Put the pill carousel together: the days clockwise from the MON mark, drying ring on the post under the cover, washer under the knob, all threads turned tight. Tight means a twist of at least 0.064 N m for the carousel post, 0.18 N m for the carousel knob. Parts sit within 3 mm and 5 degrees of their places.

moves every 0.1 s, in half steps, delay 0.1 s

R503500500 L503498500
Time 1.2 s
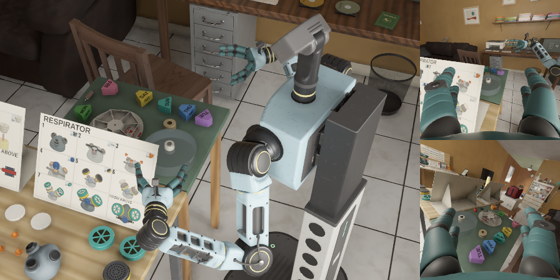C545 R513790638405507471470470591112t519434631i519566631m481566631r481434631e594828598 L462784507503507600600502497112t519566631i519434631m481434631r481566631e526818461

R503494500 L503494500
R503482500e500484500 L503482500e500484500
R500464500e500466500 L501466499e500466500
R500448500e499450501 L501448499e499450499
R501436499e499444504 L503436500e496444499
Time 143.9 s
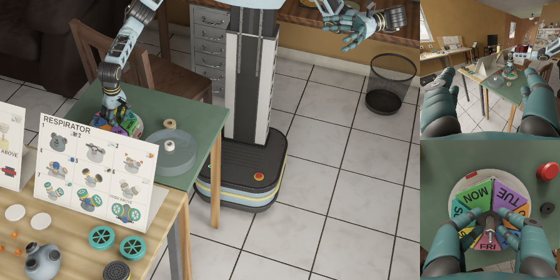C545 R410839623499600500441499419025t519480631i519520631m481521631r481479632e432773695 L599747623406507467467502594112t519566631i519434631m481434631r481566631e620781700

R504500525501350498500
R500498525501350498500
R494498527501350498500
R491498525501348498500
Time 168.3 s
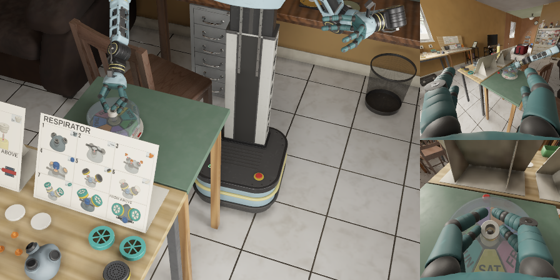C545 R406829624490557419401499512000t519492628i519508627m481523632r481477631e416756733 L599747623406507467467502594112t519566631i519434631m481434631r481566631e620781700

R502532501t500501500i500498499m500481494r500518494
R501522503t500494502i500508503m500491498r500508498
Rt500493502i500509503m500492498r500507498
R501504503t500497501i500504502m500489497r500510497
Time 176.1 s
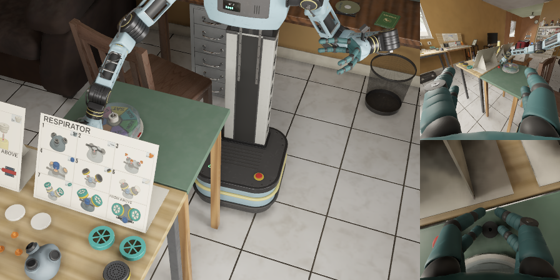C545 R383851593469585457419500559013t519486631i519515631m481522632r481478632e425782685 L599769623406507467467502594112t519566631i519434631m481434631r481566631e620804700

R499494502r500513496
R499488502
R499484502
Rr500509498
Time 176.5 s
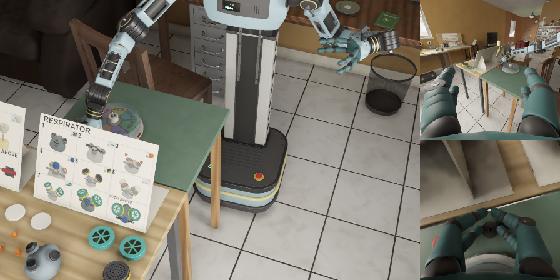C545 R383851593469585457419500559003t519489629i519508628m481520631r481480631e425781685 L599769623406507467467502594112t519566631i519434631m481434631r481566631e620804700

Rt500502499i500498499m500492498r500507498
Rt500502500r500508498
R501498503i500498500
Ri500499500
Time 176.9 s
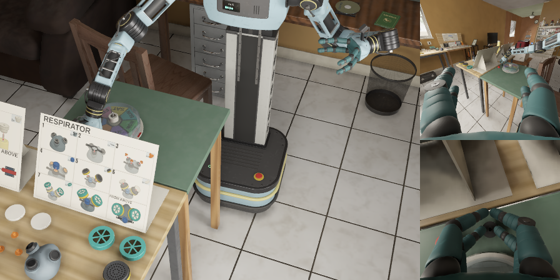C545 R383849593469585457419500559000t519491629i519507628m481515630r481485630e424781686 L599769623406507467467502594112t519566631i519434631m481434631r481566631e620804700

R501498503
R501488503e499488497 L501490503e501490498
R501472503e499472497 L501472503e501474498
R501454503e499454497 L501454503e501456498
R501444503e501446498 L501444503e501446498
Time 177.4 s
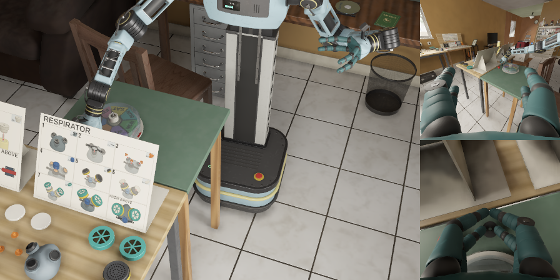C545 R383847593469585457419499559000t519491629i519507628m481515630r481485630e424780686 L599767623406507467467502594112t519566631i519434631m481434631r481566631e620802700

R502444501e502444497 L501446503e500444500
R502456501e502456497 L502458501e500454500
R502474501 L502476501
hold
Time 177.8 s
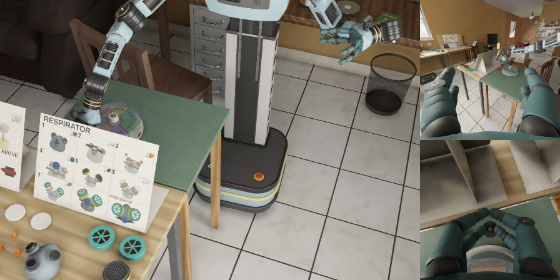C545 R383838593469585457419500559000t519491629i519506628m481515630r481485630e424771686 L599759623406507467467502594112t519566631i519434631m481434631r481566631e620794700

hold
hold
R511480518500496500500
R524464534500490500500
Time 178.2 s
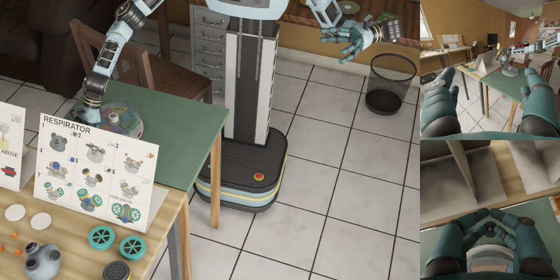C545 R383838593469585457419500559000t519491629i519506628m481515630r481485630e424770686 L599758623406507467467502594112t519566631i519434631m481434631r481566631e620793700

R543452559500482500500
R555452577500476500500
R564454589501474498500
R570456592501472498500
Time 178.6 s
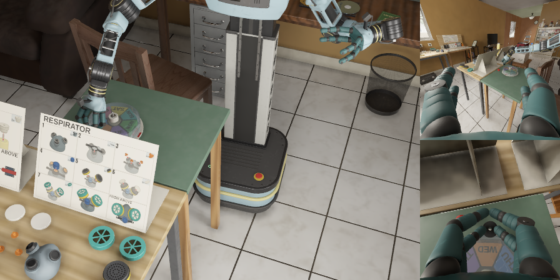C545 R389831602472584454414499551000t519491629i519506628m481515630r481485630e417768698 L599758623406507467467502594112t519566631i519434631m481434631r481566631e620793700

R570456592501472498500
R571458590501470498500
R562466581502474497500
R553478569502478497500
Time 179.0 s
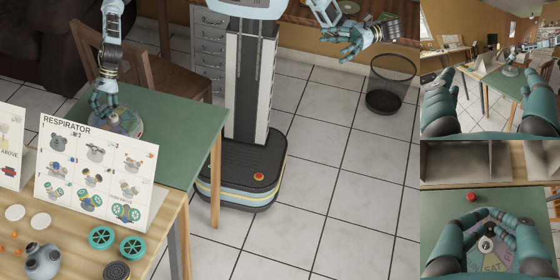C545 R400824616479584450407499537000t519491629i519507628m481515630r481485630e410760716 L599758623406507467467502594112t519566631i519434631m481434631r481566631e620793700

R534490545
R518500524501492498500
hold
R502504504
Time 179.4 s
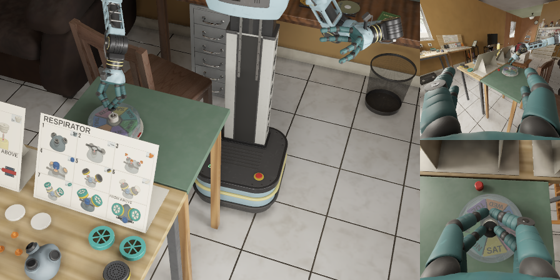C545 R406822623483585449405500530000t519491629i519507628m481515630r481485630e408753723 L599758623406507467467502594112t519566631i519434631m481434631r481566631e620793700

R502502501
hold
R502500501
hold
hold
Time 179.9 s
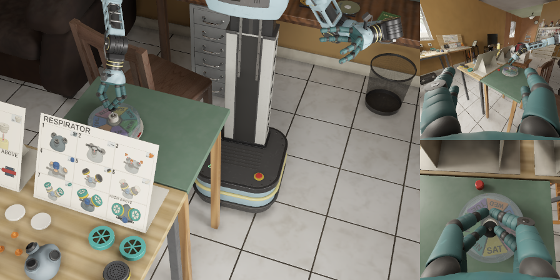C545 R406823623484585450405500530000t519491629i519507628m481515630r481485630e408753723 L599758623406507467467502594112t519566631i519434631m481434631r481566631e620793700

R500500500
R498502499
R498506499
R498508499
R499512502
R499512502
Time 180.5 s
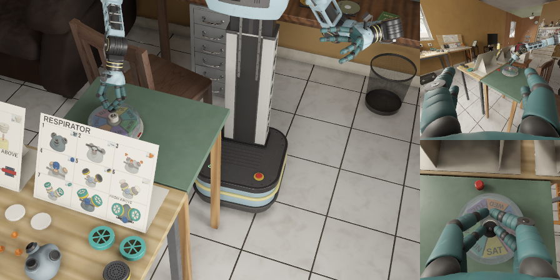C545 R406824622484585449404500530000t519491629i519506628m481515630r481485630e408754723 L599758623406507467467502594112t519566631i519434631m481434631r481566631e620793700

R501514503
R502514501e500502496
R502514501
R502514501
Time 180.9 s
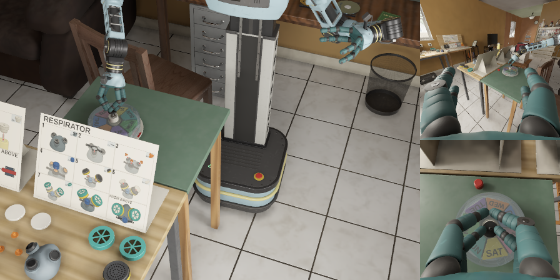C545 R406826622484585450404500530000t519491629i519507628m481515630r481485630e408755722 L599758623406507467467502594112t519566631i519434631m481434631r481566631e620793700

R501516503
R501514503
R501514503
R502512501
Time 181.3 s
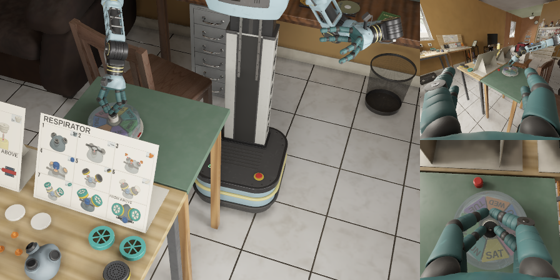C545 R406829622484585450404500530000t519491629i519507628m481515630r481486630e409755722 L599758623406507467467502594112t519566631i519434631m481434631r481566631e620793700

hold
hold
hold
hold
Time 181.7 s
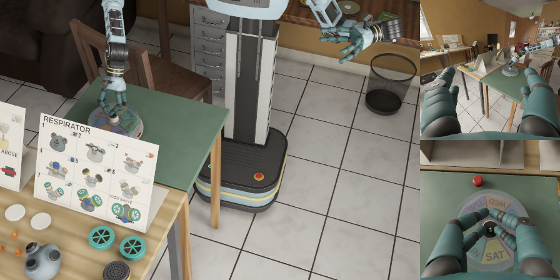C545 R406830622484585450404500530000t519491629i519507628m481515630r481486630e409756721 L599758623406507467467502594112t519566631i519434631m481434631r481566631e620793700

Rt500495500i500505501m500497498r500502498
Rt500486502i500515503m500507500r500492500
Rt500479502i500523503m500515501r500484501
Rt500483501i500520502m500516501r500484501
Rr500489501
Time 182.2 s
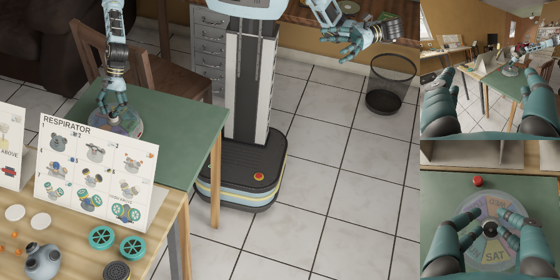C545 R406830622484585450404500530032t519475631i519523631m481524631r481476631e409756721 L599758623406507467467502594112t519566631i519434631m481434631r481566631e620793700

hold
hold
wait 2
R500476500t500495500i500506500m500505500r500495500
R500458491500498500500
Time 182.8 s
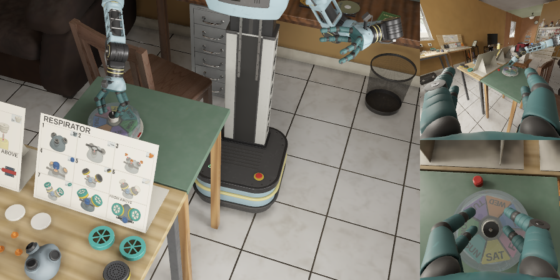C545 R406830622484585450404500530046t519469631i519531631m481531631r481469631e409756721 L599758623406507467467502594112t519566631i519434631m481434631r481566631e620793700

R500462456497494501500
R500486415495488502500i500502500
R500520383492484502500
R500544367490482501500r500499500
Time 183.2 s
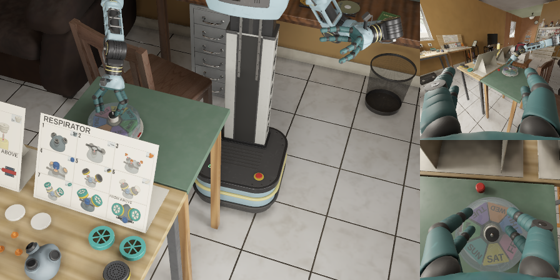C545 R405826617485584448404500527056t519464631i519536631m481536631r481464631e409758718 L599758624406507467467502594112t519566631i519434631m481434631r481566631e620793700

R501558365489482503500
R502562370489482503500
R502564395491486504500
R504560424494490503500
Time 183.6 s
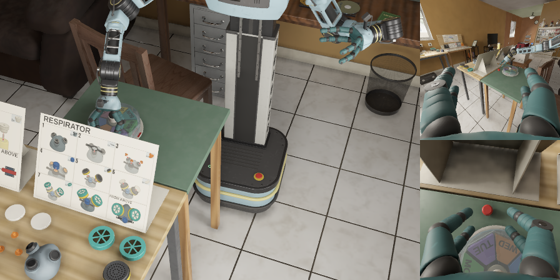C545 R405834595491582443401501517056t519464631i519536631m481536631r481464631e418770700 L599758623406507467467502594112t519566631i519434631m481434631r481566631e620793700

R503544458
hold
R500508496
hold
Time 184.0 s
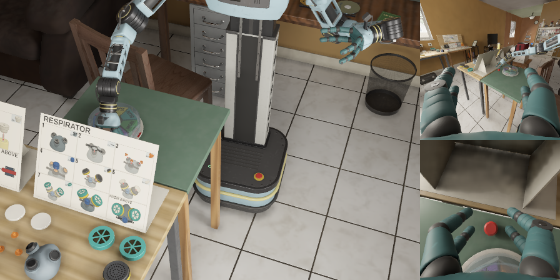C545 R405842585493580441401500513056t519464631i519536631m481536631r481464631e425774689 L599758623406507467467502594112t519566631i519434631m481434631r481566631e620793700

R499500502
hold
R498506503t500512500i500488500m500488500r500512500
R497520505497498501500
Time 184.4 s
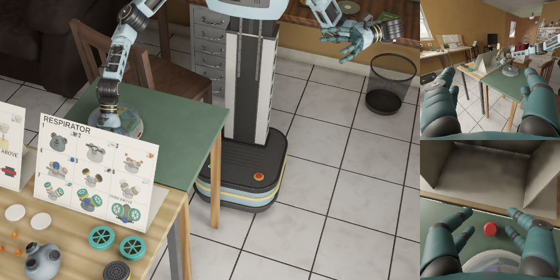C545 R405842585492580441401500513056t519464631i519536631m481536631r481464631e426774688 L599758623406507467467502594112t519566631i519434631m481434631r481566631e620793700

R496532507t500512500i500488500m500488500r500512500
R497540505t500512500i500488500m500488500r500513500
R498534503t500511500i500488500m500488500r500513500
R499522502t500502499i500496499m500496499r500504499
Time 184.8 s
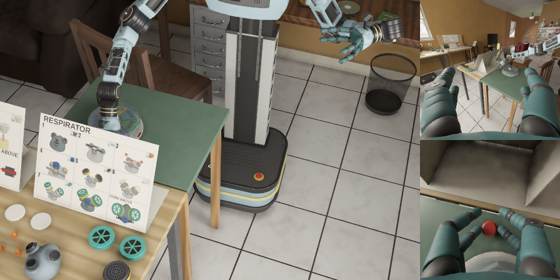C545 R404847585493580440401500512023t519481631i519521631m481520631r481480631e427775687 L599758623406507467467502594112t519566631i519434631m481434631r481566631e620793700

Rt500503498i500493497m500492497r500508497
hold
hold
hold
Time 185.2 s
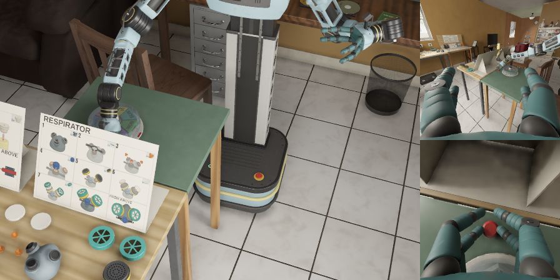C545 R405848585493579439401500512012t519486629i519513629m481520631r481481631e429776686 L600758624406507467467502594112t519566631i519434631m481434631r481566631e620792700

R500494504e490492506
R500464504
R500430521500504500500
R500400548500510500500t500501500i500499500m500492498r500507498
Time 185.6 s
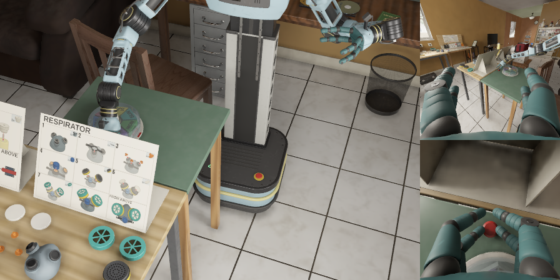C545 R405845585492580440401500512010t519486629i519512628m481515630r481485630e427775687 L599758623406507467467502594112t519566631i519434631m481434631r481566631e620792700

R502396586500516500500t500503500i500497500m500495499r500505499
R503410617500522500500t500500502i500501503m500501502r500499502
R504432635500526500500t500499501i500501501m500501501r500500501
R504446643501528498500t500504499i500494498m500494498r500507498
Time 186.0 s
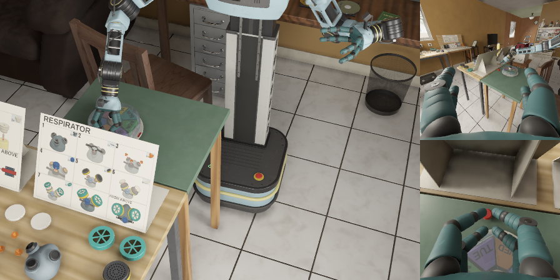C545 R404830599486579441402499521009t519487630i519512630m481511629r481489630e417769703 L599758624406507467467502594112t519566631i519434631m481434631r481566631e620792700

R506460632501526498500t500501500i500499500m500499500r500501500e457416604
R505472613501522498500t500504498i500494498m500495498r500505498
R504486583501514498500t500499500i500502501m500502501r500498501
R505496549501508498500t500498501i500504502m500504502r500495502
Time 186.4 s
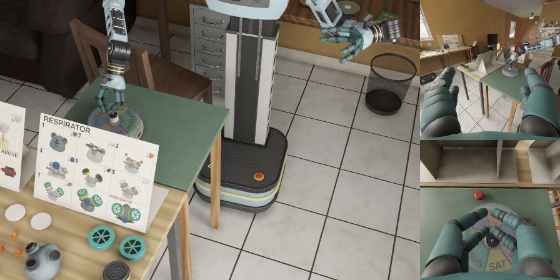C545 R405824619478579443406499535002t519490629i519508629m481508628r481492629e409757721 L599758623406507467467502594112t519566631i519434631m481434631r481566631e620792700

R502502522t500497502
R502504508
Ri500502501m500502501
R501502503
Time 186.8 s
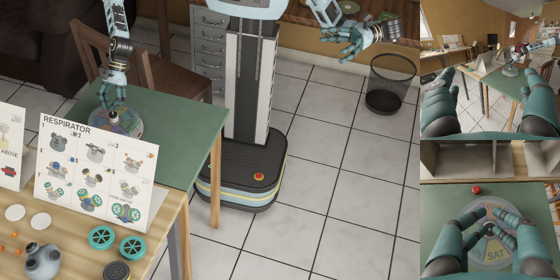C545 R405824623477579444407500537009t519487631i519512631m481512630r481488631e408753725 L599758623406507467467502594112t519566631i519434631m481434631r481566631e620793700

hold
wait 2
R501502470500494500500t500494500i500507500m500507500r500493500
R499508440500488500500t500482500i500518500m500518500r500481500
R498526398500480500500t500478500i500522500m500522500r500478500
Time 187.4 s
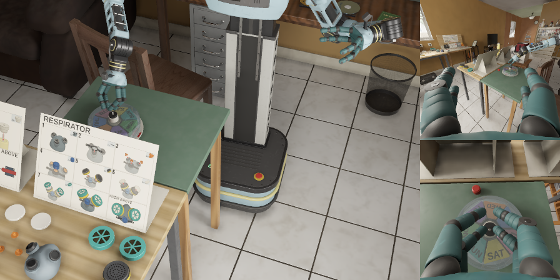C545 R405825622478580444407500537013t519486631i519514631m481514631r481486631e408753724 L599758623406507467467502594112t519566631i519434631m481434631r481566631e620792700

R498544370500476500500r500483500
R499558352500472500500
R502564350499470502500
R503564373499474502500
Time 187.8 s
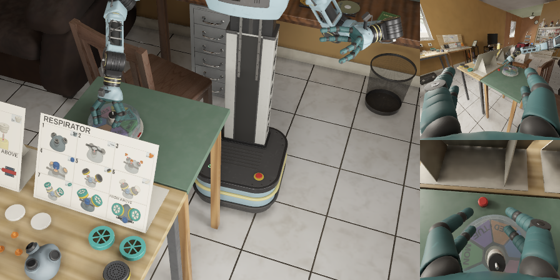C545 R404831604485580442403500525054t519464631i519535631m481535631r481465631e414767709 L599758623406507467467502594112t519566631i519434631m481434631r481566631e620792700

R505562406499482502500
R503544446497490501500
hold
hold
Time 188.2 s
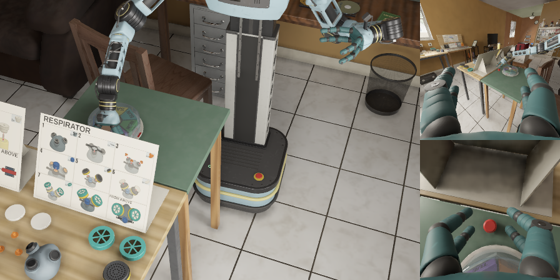C545 R405841586493580441401501513056t519464631i519536631m481536631r481464631e424773690 L599758623406507467467502594112t519566631i519434631m481434631r481566631e620793700

R500500500499500502500
hold
hold
R501512507t500512500i500488500m500488500r500512500
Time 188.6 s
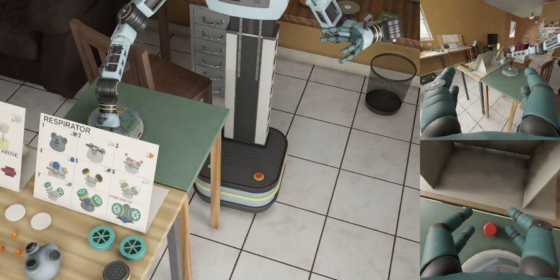C545 R405842585493580440401500512056t519464631i519536631m481536631r481464631e425774688 L599758623406507467467502594112t519566631i519434631m481434631r481566631e620793700

R499526513499500502500
R498538515t500512500i500488500m500488500r500512500
R499538511t500512500i500487500m500488500r500512500
R500526504t500512500i500488500m500488500r500512500
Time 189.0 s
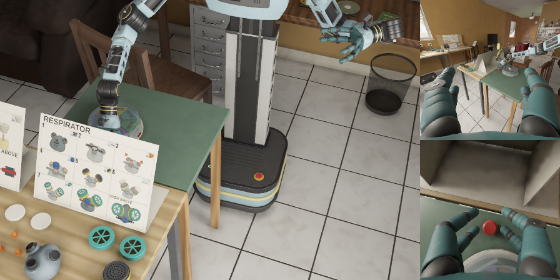C545 R404845586492580440401499512034t519475631i519525631m481525631r481474631e426775689 L599758623406507467467502594112t519566631i519434631m481434631r481566631e620793700

Rt500502499i500495499m500496499r500504499
Rt500503498i500493497m500491497r500508497
hold
hold
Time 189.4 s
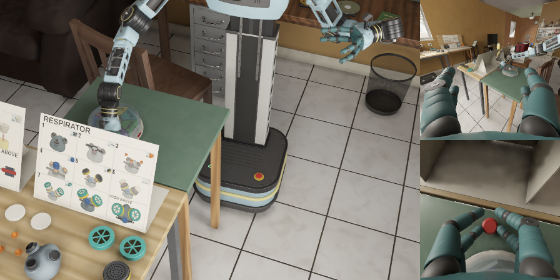C545 R404848586492579440401499512015t519484630i519515630m481520631r481480631e427776688 L600758624406507467467502594112t519566631i519434631m481434631r481566631e620792700

R499500502
R501474503e482486511
R501442507500502500500
R501410531500506500500t500502500i500498500m500491498r500508498
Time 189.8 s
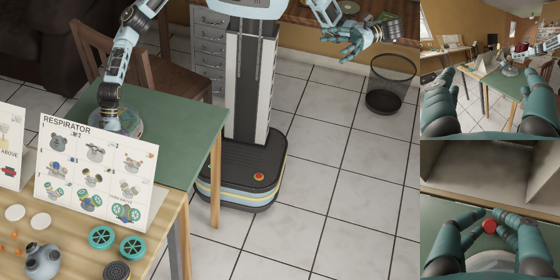C545 R404848586492580440401499512009t519486629i519511629m481519631r481481630e427775688 L599758623406507467467502594112t519566631i519434631m481434631r481566631e620793700

R502396561500512500500t500503500i500497500m500495499r500506499
R504404599500518500500t500504500i500495499m500495499r500506499
R505422622500524500500t500498502i500503502m500503502r500497502
R506440636501528498500t500501500i500497500m500497500r500502500
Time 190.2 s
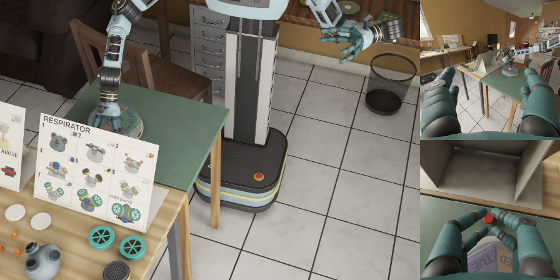C545 R404833594488580441402499518004t519489629i519509628m481509629r481490628e417770700 L599758623406507467467502594112t519566631i519434631m481434631r481566631e620792700

R506452636501528498500t500499500i500502501m500501501r500498501
R507466621501524498500t500504498i500495498m500494498r500506498
R507480598501518498500t500498501i500505502m500504502r500497502
R506492563501512498500i500505502
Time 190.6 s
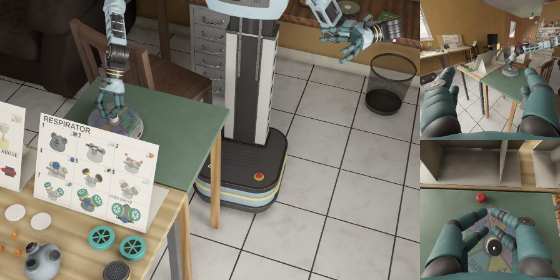C545 R405824615479579443406499533003t519489629i519508629m481509629r481491629e410759720 L599758623406507467467502594112t519566631i519434631m481434631r481566631e620792700

R503500531
Rt500499501
R500504504
R501502503
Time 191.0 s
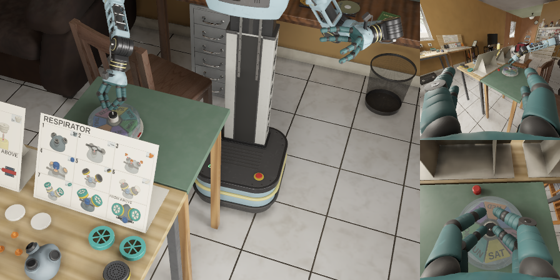C545 R406824623477580444407499538010t519487631i519513631m481512631r481488631e408754725 L599758623406507467467502594112t519566631i519434631m481434631r481566631e620792700

R501502503
hold
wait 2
R501502473500494500500t500494500i500506500m500506500r500494500e503516479
R499508440500488500500t500483500i500518500m500518500r500482500
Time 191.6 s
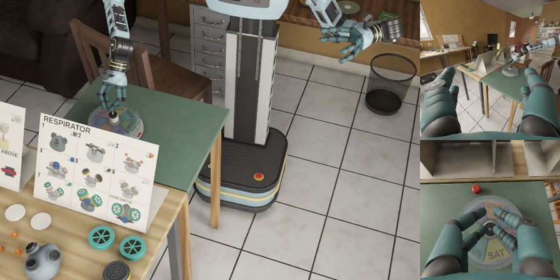C545 R405824623477580444407499538010t519487631i519513631m481513631r481487631e408754725 L599758623406507467467502594112t519566631i519434631m481434631r481566631e620792700

R497526400500480500500t500478500i500522500m500523500r500477500
R496544374500474500500
R497560356499470502500
R499564355499470502500
